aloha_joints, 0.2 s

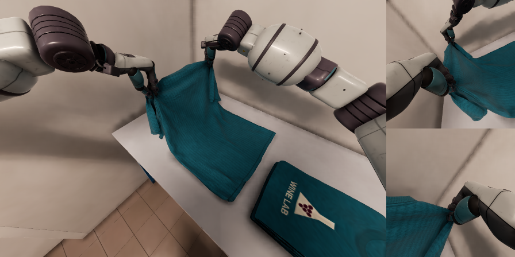R joints 107 37 -68 96 -141 65 -131, 922 -80 282, 36 6 -93, 91 18 36, 0, tips 21 48 154, 30 63 155, 4 59 153. L joints 129 66 -90 131 66 -56 46, 647 157 282, 18 -9 -98, -86 47 -20, 0, tips 23 -48 154, 31 -67 156, 6 -61 153. Torso joints 405. Base. Head 0 49. Camera 225 0 554, 66 0 -75, 0 -100 0
[2.248, 1.158, -1.573, 2.290, 1.144, -0.981, 0.798, 0.00, 0.023, -0.048, 0.154, 0.031, -0.067, 0.156, 0.006, -0.061, 0.153, 1.874, 0.640, -1.183, 1.681, -2.465, 1.129, -2.279, 0.00, 0.021, 0.048, 0.154, 0.030, 0.063, 0.155, 0.004, 0.059, 0.153, 0.405, 0.000, 0.000, 0.000, 0.001, 0.848]

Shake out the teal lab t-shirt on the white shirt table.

[2.211, 1.170, -1.586, 2.265, 1.108, -0.964, 0.795, 0.00, 0.026, -0.085, 0.137, 0.028, -0.038, 0.143, 0.007, -0.052, 0.148, 1.862, 0.610, -1.195, 1.624, -2.445, 1.082, -2.318, 0.00, 0.026, 0.086, 0.136, 0.028, 0.037, 0.143, 0.007, 0.049, 0.148, 0.405, 0.000, 0.000, 0.000, 0.002, 0.846]
